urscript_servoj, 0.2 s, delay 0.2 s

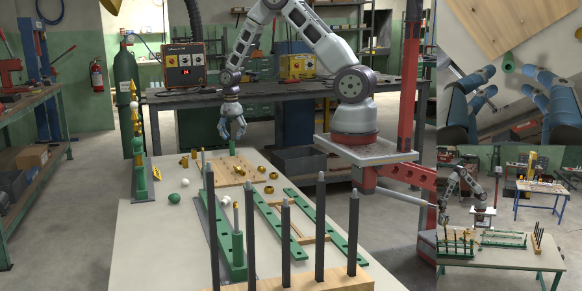R joints 44 36 113 -1 31 -13, 652 -352 94, 0 -1 -100, 87 -50 0, 39, tips 18 -27 147, 18 28 147, -18 27 147, -18 -28 147. Torso joints 406. Base. Camera 1012 1269 505, -17 -95 -26, -98 19 -5
servoj([0.7602, 0.6248, 1.9723, -0.0099, 0.5418, -0.2291])
rq_move(176)
set_thumb([0.018, -0.027, 0.147])
set_index([0.018, 0.028, 0.147])
set_middle([-0.018, 0.027, 0.147])
set_ring([-0.018, -0.028, 0.147])
set_torso([0.406])
set_base([0.000, 0.000, 0.0000])

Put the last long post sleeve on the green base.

servoj([0.7650, 0.6787, 1.9696, -0.0019, 0.4943, -0.2333])
rq_move(177)
set_thumb([0.018, -0.028, 0.147])
set_index([0.018, 0.026, 0.146])
set_middle([-0.018, 0.028, 0.147])
